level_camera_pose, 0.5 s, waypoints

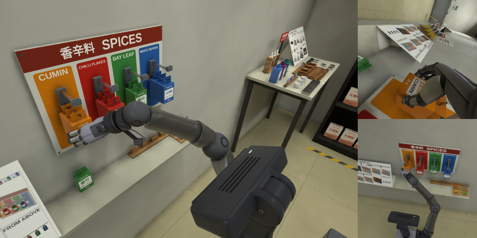R -266 427 489, -61 55 58, -68 1 -73, 54, tips 12 5 104, 18 71 105, 3 72 105, -11 72 102. Base. Camera 1522, 3 58 81, 100 -4 0
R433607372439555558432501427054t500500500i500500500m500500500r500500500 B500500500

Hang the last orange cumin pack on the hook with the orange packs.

R436608370439555558432501427062t500495500i500505500m500505500r500505500
